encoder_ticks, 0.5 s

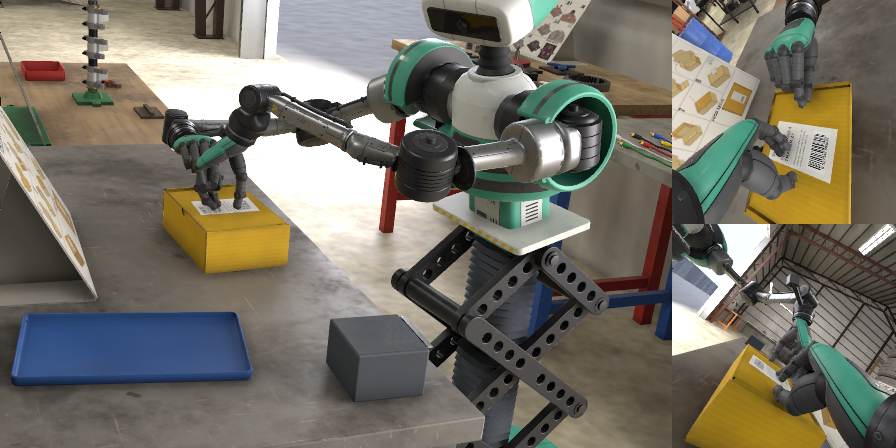R joints 47 53 -27 71 140 -85 -87, 530 -260 95, 8 72 -69, 7 69 72, 0, tips 18 39 122, 16 62 126, 7 44 74, -10 40 66, -22 39 59. L joints 93 0 -75 66 71 -75 11, 550 -147 98, -11 16 -98, -59 79 19, 31, tips 14 -25 124, 24 -71 125, 6 -70 125, -10 -40 66, -21 -39 60. Torso joints 181. Base. Camera 1295 1407 688, -51 -79 -34, -86 51 9
2580,2651,1745,2855,3647,1081,1058,0,18,39,122,16,62,126,7,44,74,-10,40,66,-22,39,59,3108,2046,1200,2805,2853,1192,2174,31,14,-25,124,24,-71,125,6,-70,125,-10,-40,66,-21,-39,60,181,0,0,2048

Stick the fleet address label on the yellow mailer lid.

2580,2641,1740,2844,3641,1082,1050,30,8,7,126,15,61,126,7,44,74,-10,40,66,-21,39,59,3084,2132,1196,3024,2829,1143,2298,32,15,-25,124,25,-74,126,6,-70,125,-10,-40,66,-21,-39,60,180,0,0,2048
